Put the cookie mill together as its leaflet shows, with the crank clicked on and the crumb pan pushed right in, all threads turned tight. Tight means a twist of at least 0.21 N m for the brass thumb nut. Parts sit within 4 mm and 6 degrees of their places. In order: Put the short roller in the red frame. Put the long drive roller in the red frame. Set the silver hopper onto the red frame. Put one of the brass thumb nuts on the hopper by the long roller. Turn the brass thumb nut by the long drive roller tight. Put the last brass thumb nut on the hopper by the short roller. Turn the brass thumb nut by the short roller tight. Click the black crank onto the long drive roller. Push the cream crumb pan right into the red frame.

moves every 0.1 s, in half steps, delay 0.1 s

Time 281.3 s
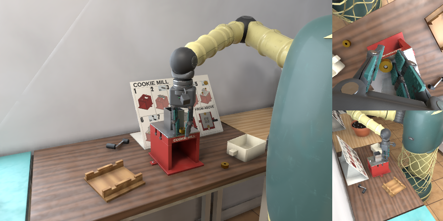C517 R514578446501600501409500542027e588494537

R489498504499584502500e502484494
R492498503502560501500e500492497
R494498500502534501500e498496499
R496498499
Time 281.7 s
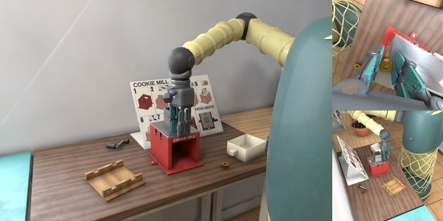C517 R512578447501600501446500584027e588492536

hold
R497498497499500502500
R497498497499500502510
R497498497499500502505
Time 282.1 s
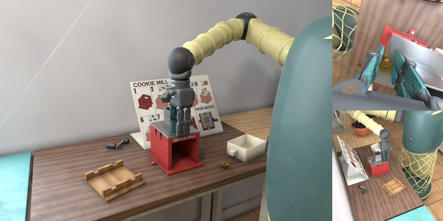C517 R512578448501600501448500585027e588492536

R497498497500498500500
R501498498500476500500
R505498497500448500500
R508500494500424500500
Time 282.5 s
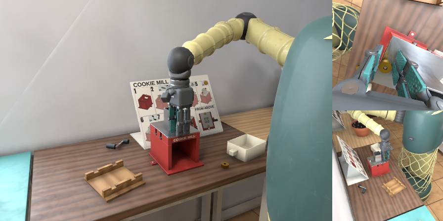C517 R512578447500600500442500581032e588492536

R509500492500408500500
R511500494502402501500e502520507
R511500496502400501500e503524508
R511500499501400498500e506520508
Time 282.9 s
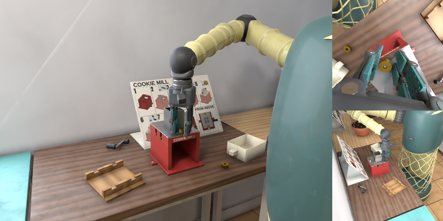C517 R514578446500600500404500528032e589495537

R513500501501400498500e509518508
R511500502500400500500e512518508
R510500504500400500500e512516508
R509500508501400498500e512518508
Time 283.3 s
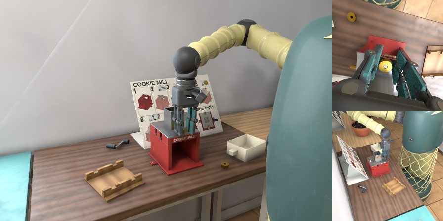C517 R516578446500600500412500452032e591499539

R506500508501402498500e512516508
R505500510500402500500e513516506
R504500511502404501500e513516506
R502500510502418501500e510512504
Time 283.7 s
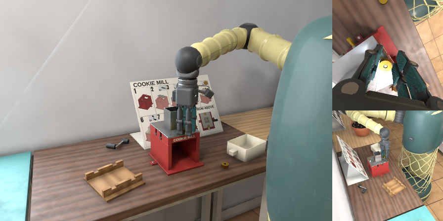C517 R518578448500600500470500405032e594503541

R500500506501440498480e505510504
R499498502501466498500
R499500502500486500500
hold
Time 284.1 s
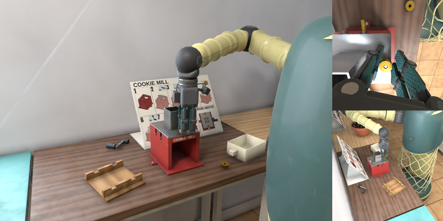C517 R518578450500600500517500401027e595505542

hold
R500500497500520500500
R498500493500550500500
R499500492500574500500
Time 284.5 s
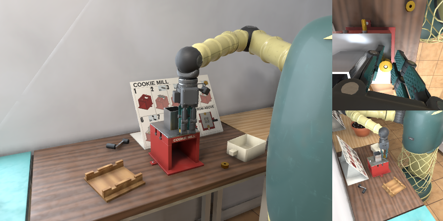C517 R518578450500600500513500401026e595505542

R496500489500588500500e490488496
R495500488500596500500e486490495
R492500488500598500500
R491500489499598502500
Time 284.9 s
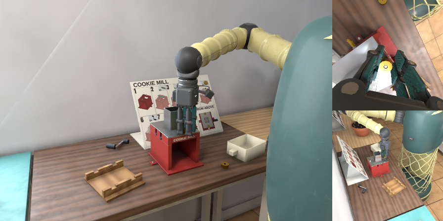C517 R518578448500600501451501413026e592502540

R488500492499600502500
R487500494499600502500e490486494
R487500497499600502500e491490495
R486500498499602502500e492486493
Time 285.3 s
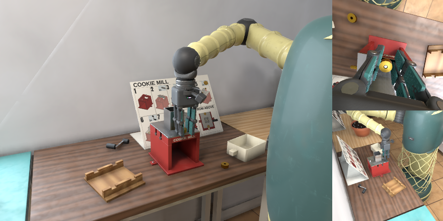C517 R516578446501600501404501472026e589497538

R486500501499602502500e497484495
R487500502499598502500e498486496
R490500502499578502500e500490497
R493500502500556503500
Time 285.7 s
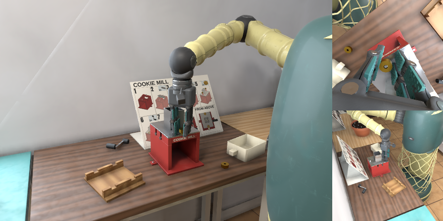C517 R513578446501600501412501547026e588494537

R494500500500530503500
hold
R497500497499502502500
hold
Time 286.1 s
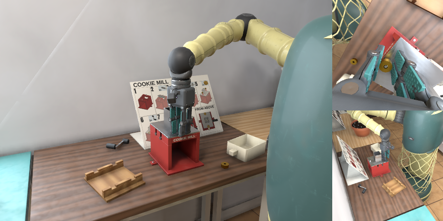C517 R513578447501600500427500569026e588493536

hold
R497500497500498500510
R497500497500498500505
hold
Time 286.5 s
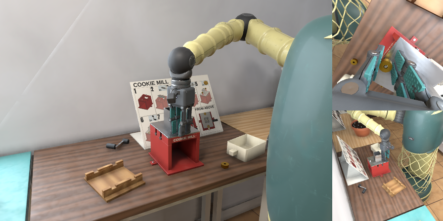C517 R513578447501600501428500569026e588492536

hold
R503498500499496502500
R504500498499474502500
R505500497502446501500
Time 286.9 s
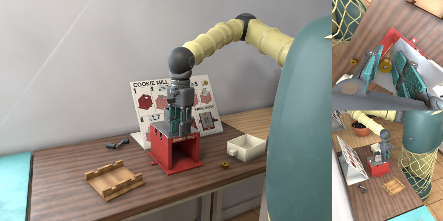C517 R512578447500600500427500568031e588493536

R507500495503424500500e499514504
R510500495501408498500e502520507
R513500498500400500500e508518507
R514500499500400500500e509518508
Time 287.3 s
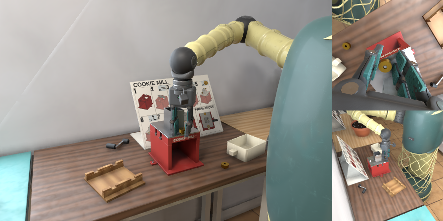C517 R514578446500600501402500520031e588496537

R513500501500400500500e509522508
R509500502501402498500e509516508
R507500504501420498500e506514505
R506500502500446500481e507510504
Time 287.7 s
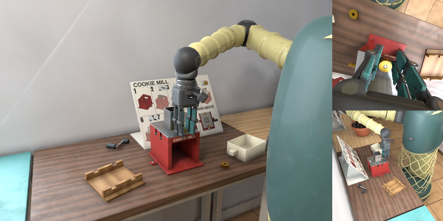C517 R517578446500600500416500446031e591500539

R502500501500472500500
R500500500
hold
R498500499500504500500
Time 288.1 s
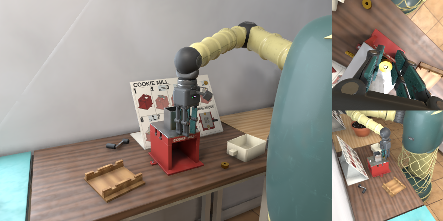C517 R518578447500600500433500426026e592501540

R497500497500522500500
R494500495500542500500
R494500495500546500500
R495500496500538500500
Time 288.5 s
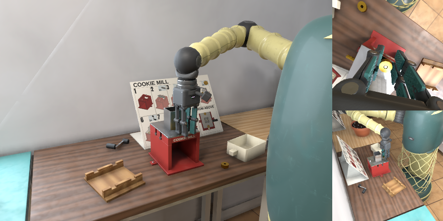C517 R517578446500600500421501438026e591500539

R497500497500522500500
R497500497500508500500
R498500499
hold
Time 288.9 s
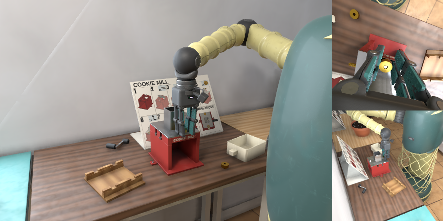C517 R517578446500600501411501454026e590498539

R498500499500502500500
R496500499500520500500e497502500
R493500496500542500500
R493500496500546500500
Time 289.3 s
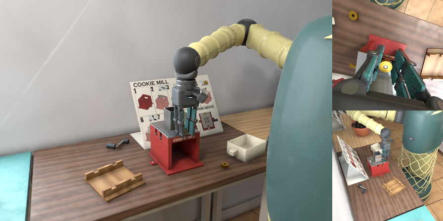C517 R516578446500600501408501460026e590498539

R494500498500538500500
R496500499500522500500
hold
R498498499500502500500
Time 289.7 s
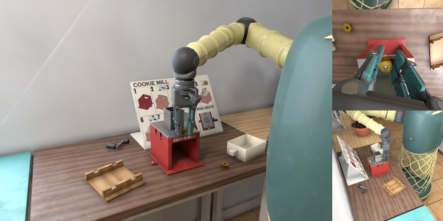C517 R515578446500600501401501486026e589497538

hold
R498498499500504500500
R496498499499522502500
R493498499499540502500e498500499
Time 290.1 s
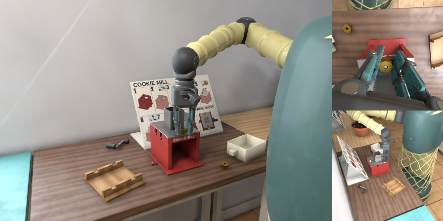C517 R515578446500600501401500488026e589496538

R493500499500544500500
R493498499500538500500
R496498499500524500500
hold
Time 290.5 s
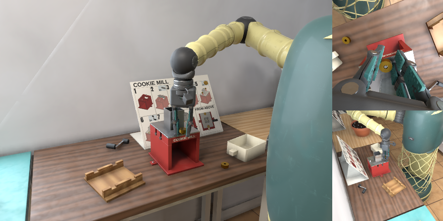C517 R514578446500600500402500518026e588495537

hold
R496498499500522500500
R493498499500544500500
R493498502500546500500e498496499
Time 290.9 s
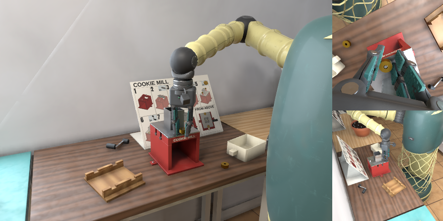C517 R514578446500600501406500534026e588494537

R494498500500536500500
R496498499500520500500
hold
hold
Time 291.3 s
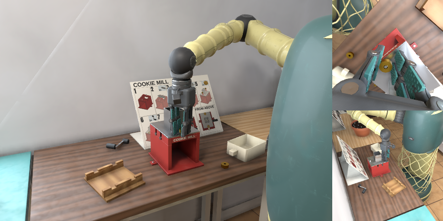C517 R513578446501600501415500553026e588494537

R497498500499524502500
R493498502499546502500
R493498502500546500500
R496498502500536500500
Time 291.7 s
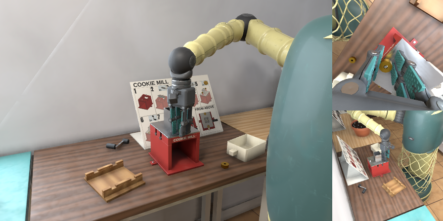C517 R513578447500600500426500568026e588493536

R497498500500520500500
R498498499500506500500
hold
hold
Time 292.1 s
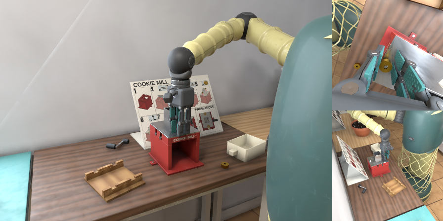C517 R512578447500600500439500579026e588491536

R498498499500500500510
R498498499500500500505
hold
hold
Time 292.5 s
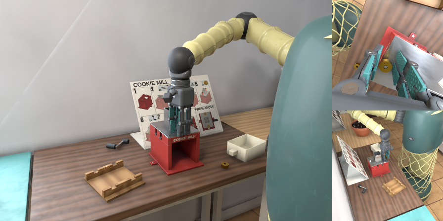C517 R512578447500600500439500580031e588491536

R501500498500484500500e502510504
R504500495500454500500
R508500494500428500500
R509500492500410500500e502518507
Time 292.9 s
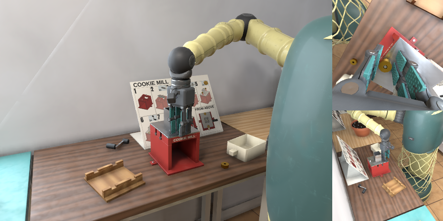C517 R513578446500600500417500556031e588493537

R511500494502400501500e503522508
R513502498502398501500e508516507
R513500501501398498500e508516507
R511500502501400498500e508518507
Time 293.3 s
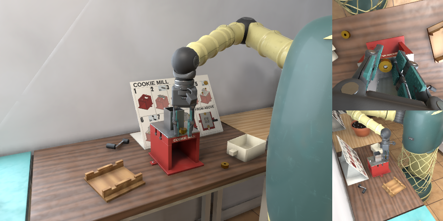C517 R515578446500600501400500492031e589496538

R509500502500402500500e509520508
R509500505500402500500e512518508
R510500506501404498500e512516508
R508500507501422498500
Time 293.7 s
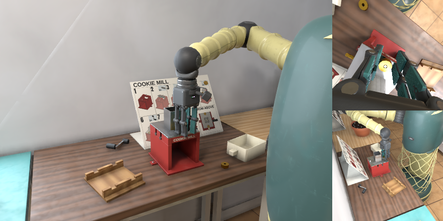C517 R517578447500600500434500425031e591501540

R503500505500446500481
R500500503500470500500
hold
hold
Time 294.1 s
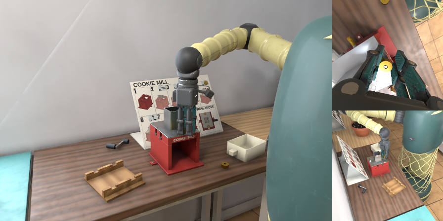C517 R518578448500600500464500407026e593503541

R500500497500504500500
R498500496500522500500
R497500495500542500500
R495500493500546500500
